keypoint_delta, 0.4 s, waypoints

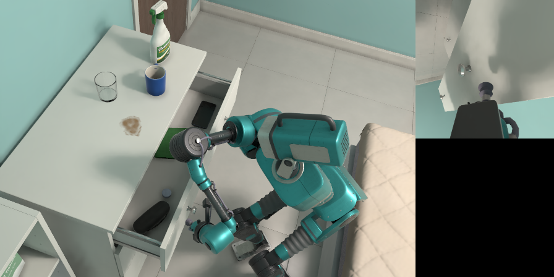R 36 1264 592, -44 67 60, -89 -22 -40, 40. Camera 1405, 6 80 60, 100 -8 0

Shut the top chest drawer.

R457516509485491504489487499
